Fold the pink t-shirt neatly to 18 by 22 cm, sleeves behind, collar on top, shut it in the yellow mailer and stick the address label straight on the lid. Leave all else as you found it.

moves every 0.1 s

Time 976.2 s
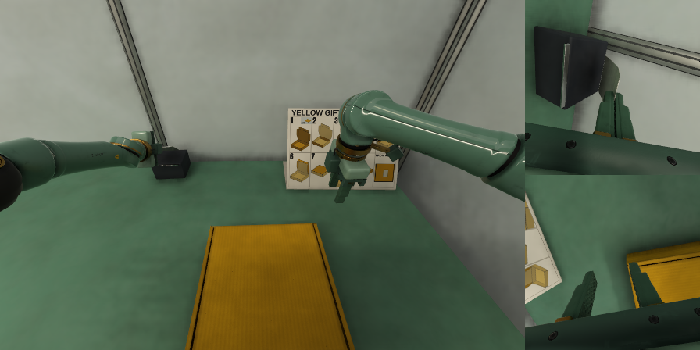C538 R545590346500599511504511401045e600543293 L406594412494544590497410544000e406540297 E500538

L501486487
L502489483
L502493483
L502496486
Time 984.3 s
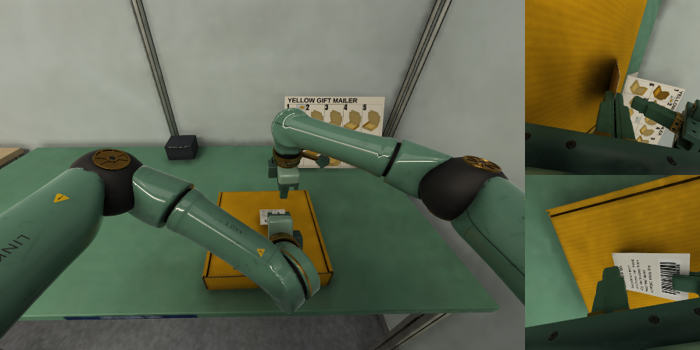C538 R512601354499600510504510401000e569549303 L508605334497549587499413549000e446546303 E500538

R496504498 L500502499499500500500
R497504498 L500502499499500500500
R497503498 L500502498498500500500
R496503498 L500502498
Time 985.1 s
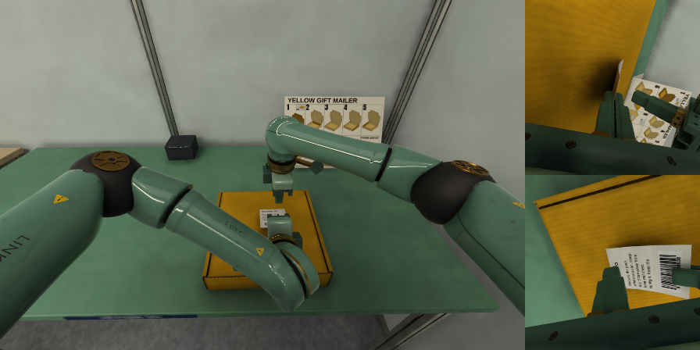C538 R509604353499600510504510401000e567551303 L508607333498552585498415552000e446546303 E500538

R496504498 L500503498
R497503498 L500503498498500500500
R497503498 L500503498
R496503498 L500502499498500500500
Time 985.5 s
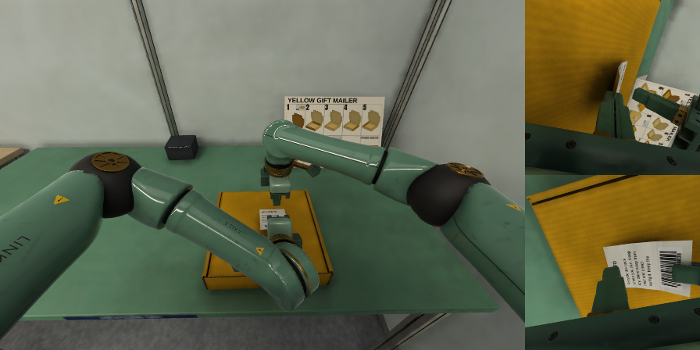C538 R508606352500600510504510401000e566552303 L508608333497554584499416554000e446547303 E500538

R496504498 L500502499
R496504499 L500502499498500500500
R496504499 L500502499
R496503498 L500501500499500500500
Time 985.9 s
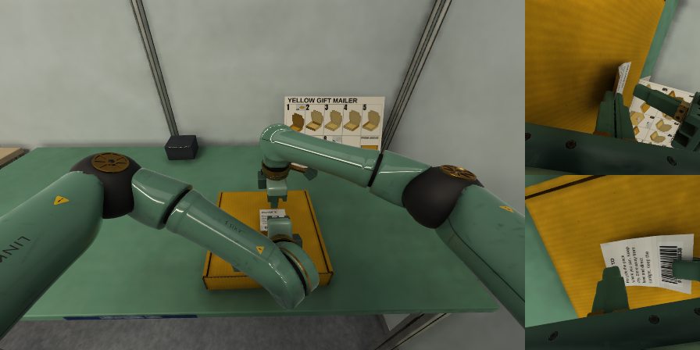C538 R506608352499600510504510401000e565553303 L508609332497556583499417556000e446547303 E500538

R497503498 L500501499499500500500
R498502498 L500500499
R499501499
hold
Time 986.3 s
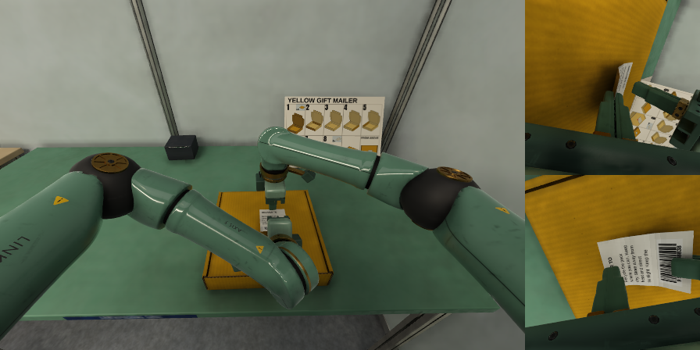C538 R505609352500600510504510401000e564553303 L508610332497557582499418557000e445547303 E500538

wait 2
R500501499
R500504499
R500505499
R500505499
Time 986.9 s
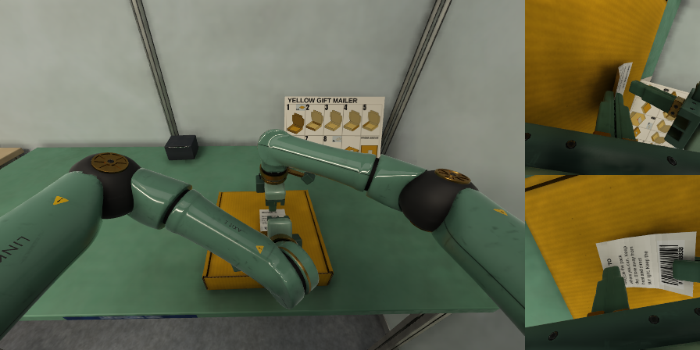C538 R505611351499600510504510401000e564554303 L508610332497557582499418557000e445547303 E500538

R500505499
R500505499
R500505499
R500505499
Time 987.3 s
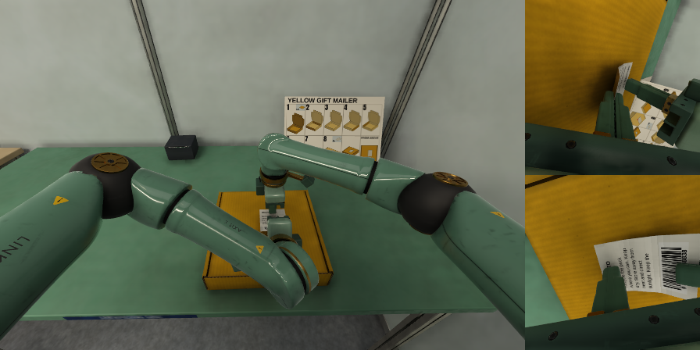C538 R505613351499600510504510401000e564556303 L508610332497557582499418557000e445547303 E500538

R500505499
R500504500
R500503500
R500503499
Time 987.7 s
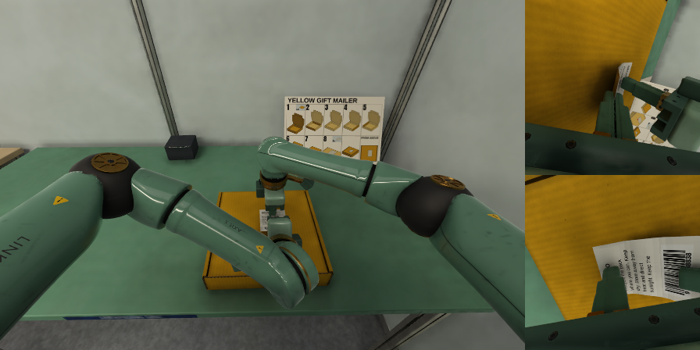C538 R505615351499600510504510401000e564557303 L508610332498557582499418557000e445547303 E500538

R500503499
R500504499
R500505499
R500500500
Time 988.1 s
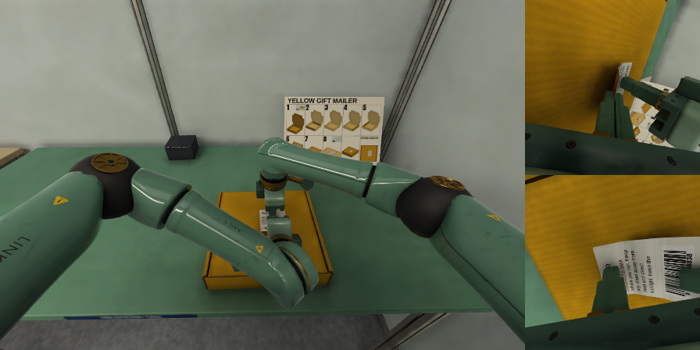C538 R505615352499599510504510401000e564557303 L508610333498557582499418557000e445547304 E500538

hold
R500500499
R500500499
hold
